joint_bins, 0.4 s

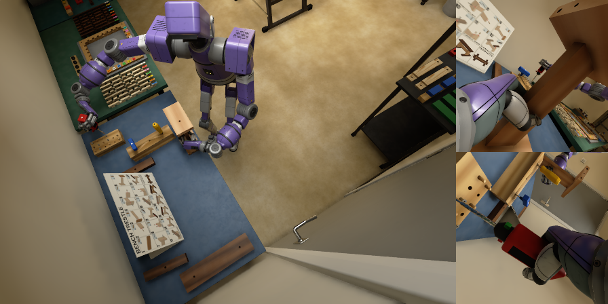R joints 26 76 -12 61 -6 62 -14, 522 -537 1042, 100 -1 -5, 1 100 -4, 11, tips 16 25 123, 22 54 126, 5 47 122, -12 48 121. L joints 40 13 -28 80 106 -74 -10, 376 -69 914, -69 -70 -16, -69 71 -12, 13, tips 15 -24 124, 21 -52 126, 6 -52 125, -11 -50 119. Torso joints 460. Base. Camera 864 396 2111, -34 -15 -93, -25 97 -6

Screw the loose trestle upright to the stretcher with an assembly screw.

135 124 124 130 123 124 130 0 128 128 128 128 128 128 128 128 128 128 128 128 128 128 128 128 128 128 128 0 128 128 128 128 128 128 128 128 128 128 128 128 128 128 128 128
